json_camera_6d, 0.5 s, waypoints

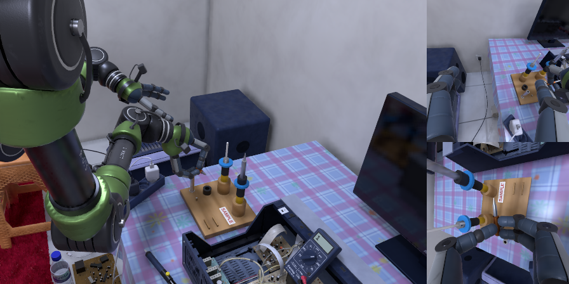R -40 82 1035, 50 75 43, -74 63 -23, 1, tips 0 -9 128, 12 9 131, -12 9 131. L -144 -110 1112, 82 34 46, 21 56 -80, 126, tips 0 75 146, 12 -74 147, -12 -74 146. Base. Camera 800, 5 -82 -57
{"right": {"position": [-0.040, 0.082, 1.035], "rotation": [0.445, 0.209, -0.871, -0.744, 0.627, -0.230], "gripper": 0.001, "thumb": [0.000, -0.009, 0.128], "index": [0.012, 0.009, 0.131], "middle": [-0.012, 0.009, 0.131]}, "left": {"position": [-0.144, -0.110, 1.112], "rotation": [0.530, -0.752, -0.391, 0.209, 0.563, -0.800], "gripper": 0.126, "thumb": [0.000, 0.075, 0.146], "index": [0.012, -0.074, 0.147], "middle": [-0.012, -0.074, 0.146]}, "base": [0.000, 0.000, 0.000]}

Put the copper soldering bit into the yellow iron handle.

{"right": {"position": [-0.002, 0.031, 1.031], "rotation": [0.496, -0.312, -0.810, -0.274, 0.829, -0.487], "gripper": 0.001, "thumb": [0.000, -0.004, 0.126], "index": [0.012, 0.002, 0.127], "middle": [-0.012, 0.003, 0.128]}, "left": {"position": [-0.143, -0.110, 1.112], "rotation": [0.530, -0.752, -0.391, 0.209, 0.563, -0.799], "gripper": 0.126, "thumb": [0.000, 0.075, 0.146], "index": [0.012, -0.074, 0.146], "middle": [-0.012, -0.074, 0.146]}, "base": [0.000, 0.000, 0.000]}
